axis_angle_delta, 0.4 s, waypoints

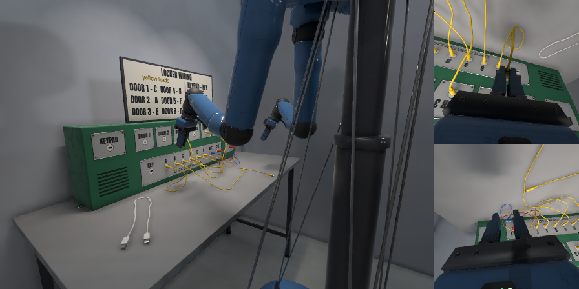R 349 -449 988, 47 7 -88, -14 99 0, 29. L 539 56 1010, 38 4 -92, -11 99 0, 11. Base. Camera -111 686 1157, 57 -80 -17, -82 -58 -2

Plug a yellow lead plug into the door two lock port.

right position: 0.1 0.0 0.0; rotation: 0.11 0.98 0.19 0.1
left position: 8.0 -0.9 2.4; rotation: 0.00 -0.08 -1.00 6.9; gripper: 0.0
base: 0.0 0.0 0.0
